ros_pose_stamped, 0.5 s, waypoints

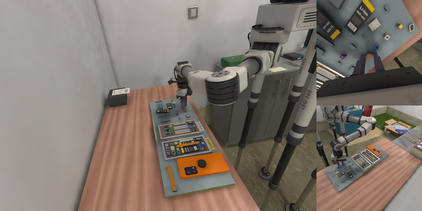R 558 -137 32, 0 0 -100, -54 -84 0, 24. Base. Camera 750 642 544, -5 -85 -53, -99 12 -11
pose: {position: {x: 0.5577, y: -0.1372, z: 0.0323}, orientation: {x: -0.959, y: 0.282, z: 0.002, w: 0.001}}
gripper: {position: 0.0241}
base: {forward: 0.0000, left: 0.0000, turn_left: 0.000}

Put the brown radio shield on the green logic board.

pose: {position: {x: 0.5577, y: -0.1371, z: 0.0317}, orientation: {x: -0.959, y: 0.282, z: 0.001, w: 0.001}}
gripper: {position: 0.0083}
base: {forward: 0.0002, left: 0.0000, turn_left: 0.000}
